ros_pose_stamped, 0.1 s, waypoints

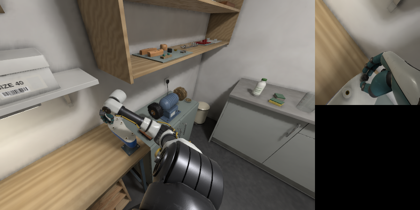R 506 -436 1025, -1 -1 -100, 100 3 -1, 21, tips 15 29 124, 24 65 126, 6 65 125, -10 41 64, -22 39 57. Base. Camera 27 -87 1535, 31 -74 -60, -92 -39 0
pose: {position: {x: 0.5056, y: -0.4362, z: 1.0254}, orientation: {x: -0.697, y: -0.717, z: 0.005, w: 0.001}}
gripper: {position: 0.0211}
thumb: {thumb_x: 0.0149, thumb_y: 0.0289, thumb_z: 0.1242}
index: {index_x: 0.0238, index_y: 0.0651, index_z: 0.1255}
middle: {middle_x: 0.0065, middle_y: 0.0649, middle_z: 0.1251}
ring: {ring_x: -0.0100, ring_y: 0.0405, ring_z: 0.0641}
little: {little_x: -0.0216, little_y: 0.0395, little_z: 0.0570}
base: {forward: 0.0000, left: 0.0000, turn_left: 0.000}

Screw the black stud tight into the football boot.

pose: {position: {x: 0.5062, y: -0.4356, z: 1.0267}, orientation: {x: -0.524, y: -0.852, z: -0.001, w: 0.002}}
gripper: {position: 0.0200}
thumb: {thumb_x: 0.0149, thumb_y: 0.0292, thumb_z: 0.1241}
index: {index_x: 0.0238, index_y: 0.0636, index_z: 0.1256}
middle: {middle_x: 0.0065, middle_y: 0.0648, middle_z: 0.1251}
ring: {ring_x: -0.0101, ring_y: 0.0402, ring_z: 0.0653}
little: {little_x: -0.0216, little_y: 0.0390, little_z: 0.0594}
base: {forward: -0.0002, left: -0.0002, turn_left: 0.000}
